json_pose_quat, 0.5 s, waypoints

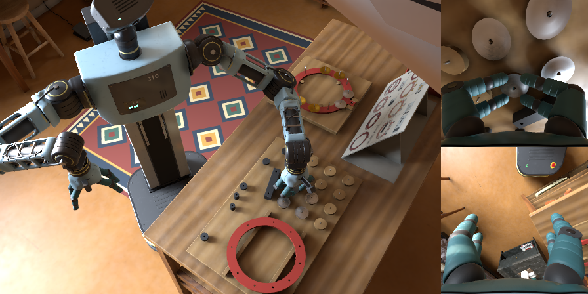R 355 -241 215, 0 0 -100, 0 100 0, 112, tips 19 -66 131, 19 66 131, -19 66 131, -19 -66 131. L 493 347 10, 0 1 -100, 13 -99 -1, 16, tips 19 15 109, 19 -16 109, -19 -17 110, -19 16 109. Base. Camera 1077 -71 1248, -56 17 -81, 39 92 -7
{"right": {"position": [0.355, -0.241, 0.215], "rotation": [0.001, 0.000, -1.000, 0.000], "gripper": 0.112, "thumb": [0.019, -0.066, 0.131], "index": [0.019, 0.066, 0.131], "middle": [-0.019, 0.066, 0.131], "ring": [-0.019, -0.066, 0.131]}, "left": {"position": [0.493, 0.347, 0.010], "rotation": [0.006, -0.998, -0.068, -0.001], "gripper": 0.016, "thumb": [0.019, 0.015, 0.109], "index": [0.019, -0.016, 0.109], "middle": [-0.019, -0.017, 0.110], "ring": [-0.019, 0.016, 0.109]}, "base": [0.000, 0.000, 0.000]}

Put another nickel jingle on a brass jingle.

{"right": {"position": [0.356, -0.241, 0.215]}, "left": {"position": [0.485, 0.356, 0.053], "gripper": 0.000, "thumb": [0.019, 0.013, 0.108], "index": [0.019, -0.013, 0.107], "middle": [-0.019, -0.012, 0.107], "ring": [-0.019, 0.013, 0.107]}}
